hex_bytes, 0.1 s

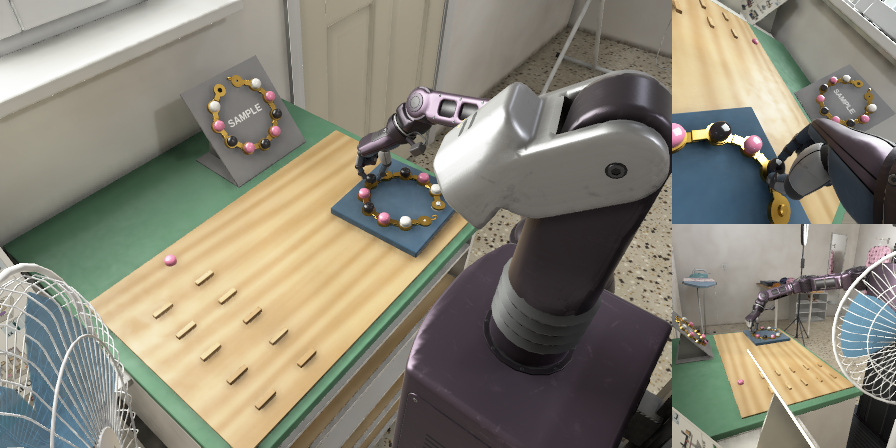R 73 743 877, 0 100 0, -99 0 17, 9, tips 14 24 104, 13 54 105, 5 38 53, -9 36 47, -18 35 43. Base. Camera 793, 0 71 70, 100 0 0

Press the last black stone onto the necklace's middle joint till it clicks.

7FE7FC81C800800800FFF800800800800800800800800800800800800800800800800800800
